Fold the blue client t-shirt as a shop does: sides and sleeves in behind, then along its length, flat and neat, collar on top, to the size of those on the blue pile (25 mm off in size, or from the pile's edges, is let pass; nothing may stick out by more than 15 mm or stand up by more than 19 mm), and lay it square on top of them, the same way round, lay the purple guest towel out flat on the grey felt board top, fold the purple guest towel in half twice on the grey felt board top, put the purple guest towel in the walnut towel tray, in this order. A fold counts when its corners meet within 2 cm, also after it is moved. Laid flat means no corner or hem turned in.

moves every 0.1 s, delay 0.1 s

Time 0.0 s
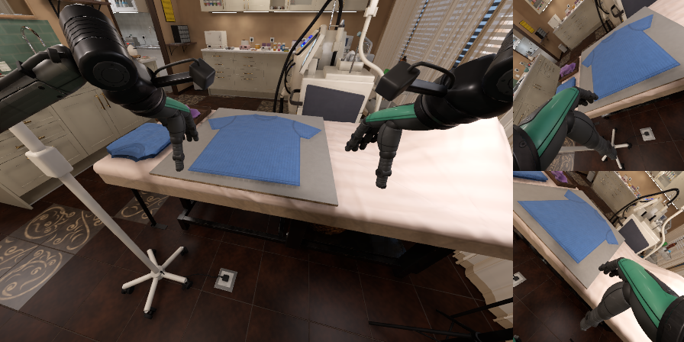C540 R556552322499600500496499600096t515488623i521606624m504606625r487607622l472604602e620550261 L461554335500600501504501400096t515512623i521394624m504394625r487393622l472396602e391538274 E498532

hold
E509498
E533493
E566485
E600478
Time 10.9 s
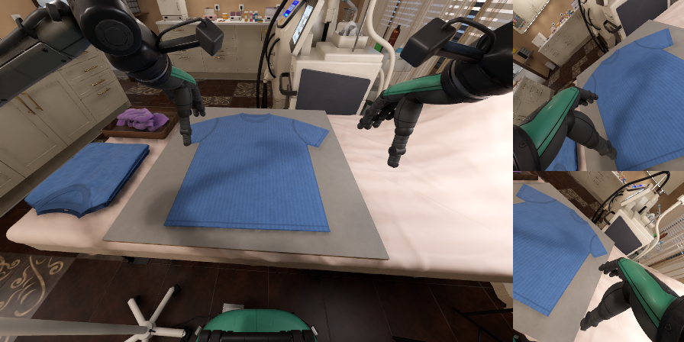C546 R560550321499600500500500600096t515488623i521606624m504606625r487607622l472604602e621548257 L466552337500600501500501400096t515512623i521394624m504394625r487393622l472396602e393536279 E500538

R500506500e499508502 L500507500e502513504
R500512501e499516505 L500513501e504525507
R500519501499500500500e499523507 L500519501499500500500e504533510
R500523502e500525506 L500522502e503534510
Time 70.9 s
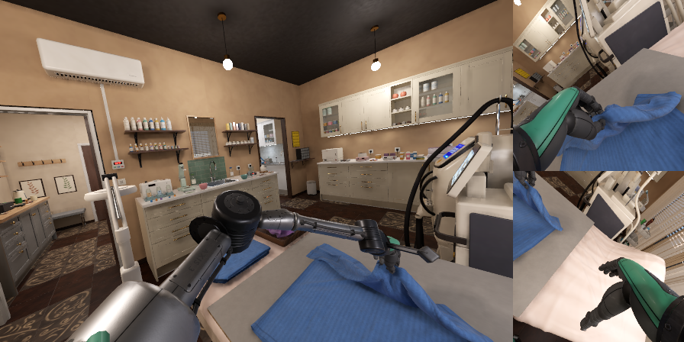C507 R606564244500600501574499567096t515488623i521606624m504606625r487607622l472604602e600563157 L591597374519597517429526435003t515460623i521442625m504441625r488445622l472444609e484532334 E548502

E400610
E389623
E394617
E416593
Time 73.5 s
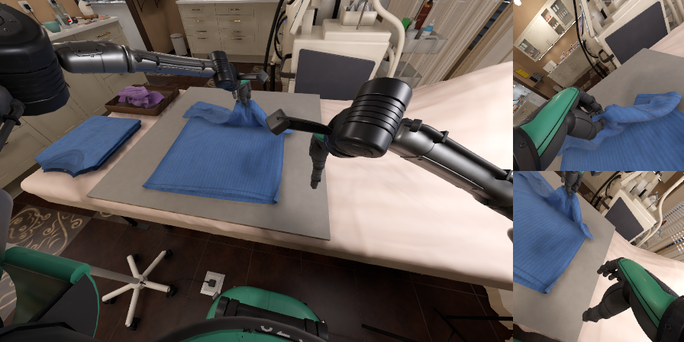C550 R530577318500600500521500598085t515498625i521597626m504598625r488596622l473596607e602560266 L489582404505597525481526405003t515460623i521442625m504441625r488445622l472444609e426516308 E512542

R461525508500499500500t500503500i500496500m500495500r500496500l500498501e471509517
R461526508t500504500i500497500m500497500e471508515
R461525507t500507501i500497500r500497500l500498501e470508514
R461525507t500500499i500499500m500498500
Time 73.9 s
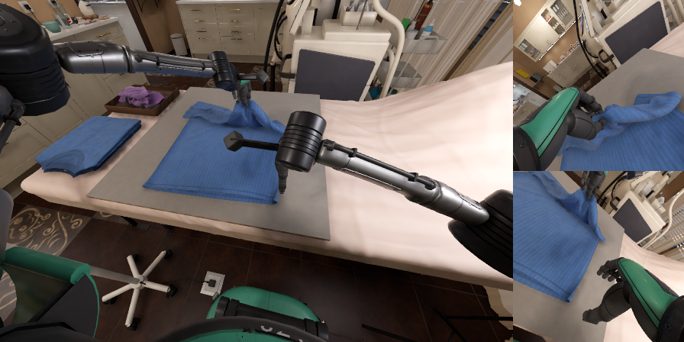C550 R514588322501600500520500598076t515501625i521592626m504592625r488592622l473593608e589564273 L489582404505597525481526405003t515460623i521442625m504441625r488445622l472444609e426516308 E512542

R461525507t500501500m500499500r500498500l500498501
R461526507t500508500i500495500m500497500
R462526507t500502500i500499500r500498500l500498501
R466524506t500503500i500499500
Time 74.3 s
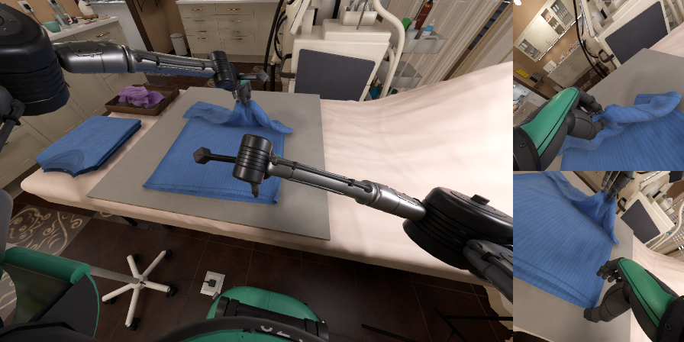C550 R497599325501600500520500598068t515506625i521588626m504590625r488590622l472591609e575568278 L489582404505597525481526405003t515460623i521442625m504441625r488445622l472444609e426516308 E512542

R470521505t500510500i500495500m500496500r500498500e475504503
R478516503t500501500i500499500m500499500e481502502
R485511502t500506500i500496500m500497500e487502501
R492506500t500495500i500502500m500501500
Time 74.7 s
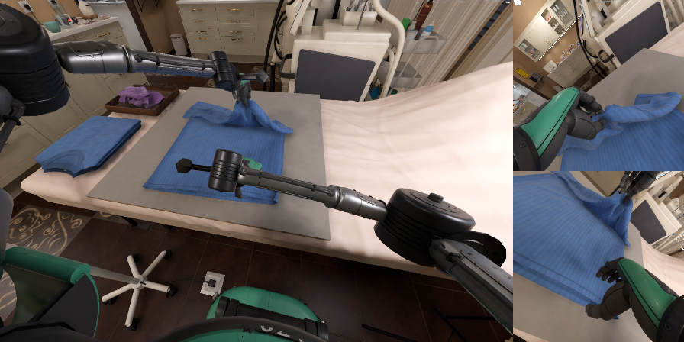C550 R486607327501600500520500598061t515511625i521586626m504587625r488588622l472590609e564570279 L489582404505597525481526405003t515460623i521442625m504441625r488445622l472444609e426516308 E512542

hold
R500499500
Rt500498499
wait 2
R501506501
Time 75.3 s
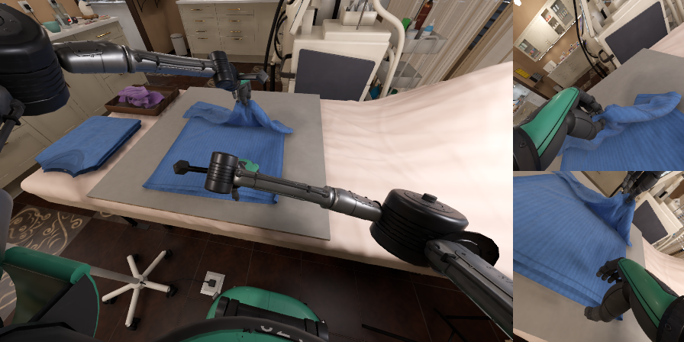C550 R485608327501600500520500598066t515507624i521587626m504587625r488588622l472590609e562571279 L489582404505597525481526405003t515460623i521442625m504441625r488445622l472444609e426516308 E512542

R502513502
R503517502
R502515503
R502509502
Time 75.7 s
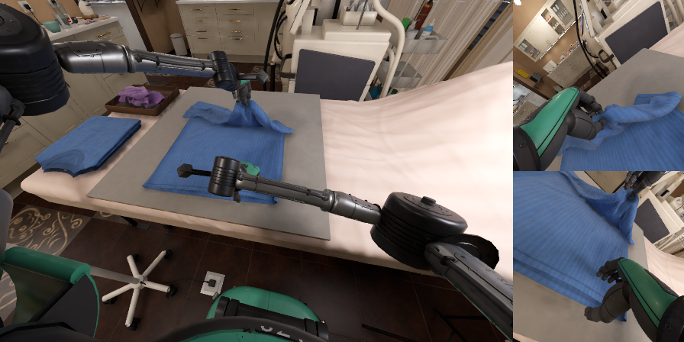C550 R485613328500600500520500598066t515507624i521587626m504588625r488588622l472590609e562572278 L489582404505597525481526405003t515460623i521442625m504441625r488445622l472444609e426516308 E512542

hold
hold
hold
hold
R500505500
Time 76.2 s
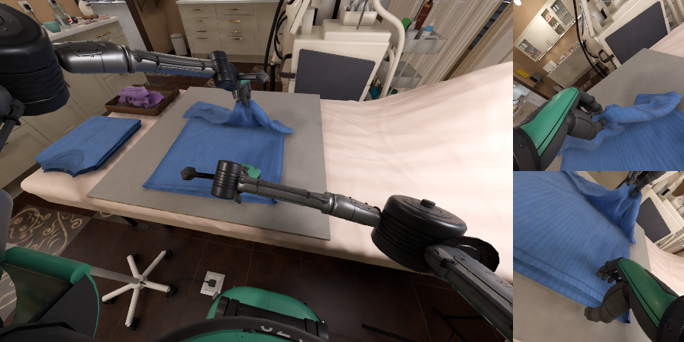C550 R486615329501600500520500598066t515507624i521587626m504588625r488588622l472590609e563573278 L489582404505597525481526405003t515460623i521442625m504441625r488445622l472444609e426516308 E512542

R500509499
R500507499
hold
hold
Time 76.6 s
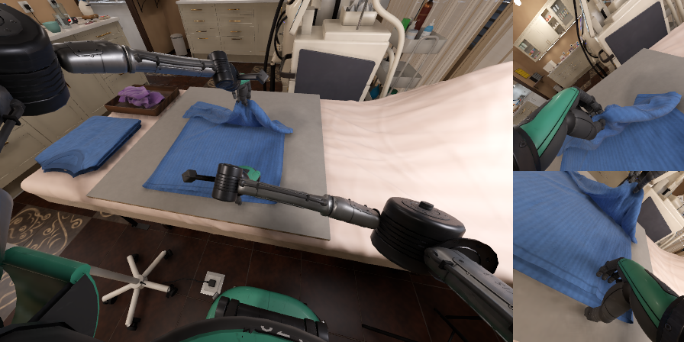C550 R486617329501600500520499598066t515507624i521588626m504588625r488588622l472590609e563574277 L489582404505597525481526405003t515460623i521442625m504441625r488445622l472444609e426516308 E512542

hold
Rt500501500i500498499m500498500r500498500l500498500
R500501501t500505500i500499500m500499500r500495500l500495500
R501501502t500510500i500497500m500497500l500495500
R501501502t500503500i500495500m500496500l500498500
Rt500503500i500497500m500499500r500497500l500497500
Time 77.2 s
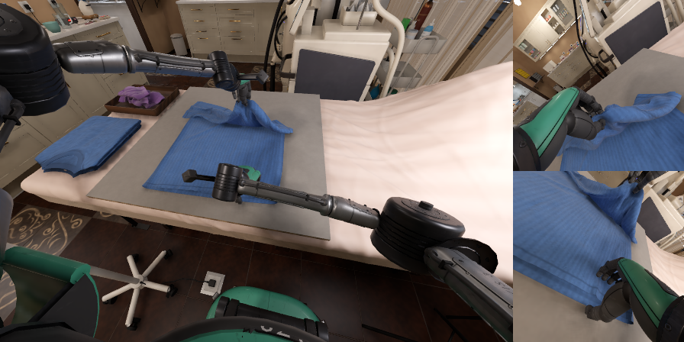C550 R486617329501600500520499598060t515511624i521586625m504586625r488584622l472585609e562574277 L489582404505597525481526405003t515460623i521442625m504441625r488445622l472444609e426516308 E512542

R500501501t500508499i500494500m500497500r500496500l500496500
R500501501t501514499i500492500m500496500
R500501502t501513498i500491499m500495500r500497500l500498500
Rt500510499i500491499m500494500r500496500l500497500
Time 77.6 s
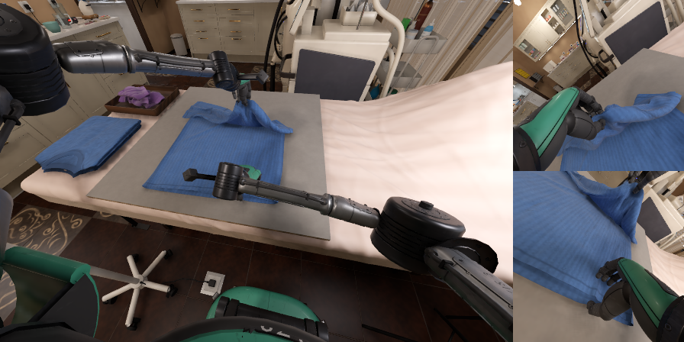C550 R486617330501600501520499598047t516520624i521582625m504583625r488580622l472581609e562574277 L489582404505597525481526405003t515460623i521442625m504441625r488445622l472444609e426516308 E512542

R500501501i500492499m500494500r500495500l500495500
Rt499501500i500495500r500495500l500495500
R500501501m500496500r500496500l500496500
Rt500496501i500499500r500498500l500499500
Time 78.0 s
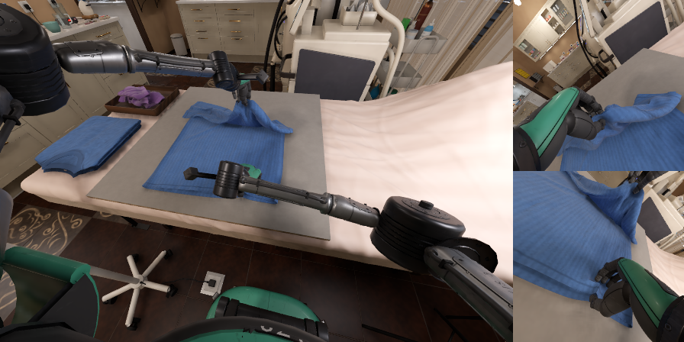C550 R486617331501600500520499598031t516529623i521573624m504578625r488574622l472576609e562573277 L489582404505597525481526405003t515460623i521442625m504441625r488445622l472444609e426516308 E512542

R501501501t500491502i500501501m500499501r500501500l500501500
Rm500497501
R501501501t500496501i500500501m500498501r499500500l500499500
Rt500501500m500500501r500497500l500497500
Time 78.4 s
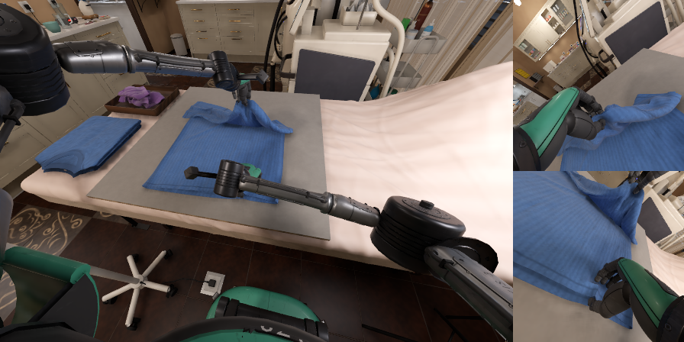C550 R486617331501600500520499598037t515522624i521572625m504576625r488574622l472576609e562573278 L489582404505597525481526405003t515460623i521442625m504441625r488445622l472444609e426516308 E512542

R501502502t500507499i500497500m500499500r500495500l500496500
Rt500513498i500495499m500497499l500497500
R501502502t501515497i500493499m500496499l500497500
Rt501511497r500498500l500497500
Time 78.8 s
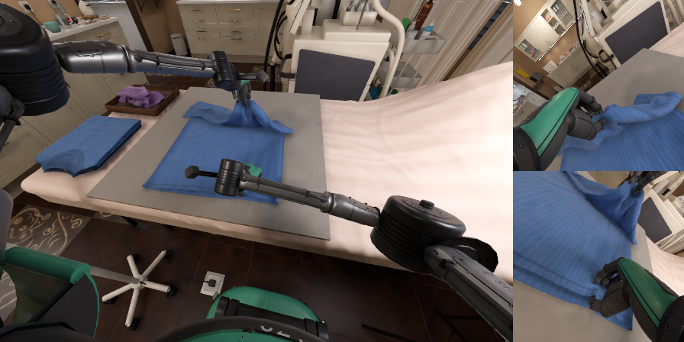C550 R486617332501600500520499598029t515528624i521570625m504574625r488569622l472572609e562573278 L489582404505597525481526405003t515460623i521442625m504441625r488445622l472444609e426516308 E512542

R500501501t501507498i500494499m500497500r500497500l500497500
R500501501t500504499i500494499m500497500r500497500l500497500
Rm500497500r500497500
R500501500t500502500i500496499m500497500l500498500
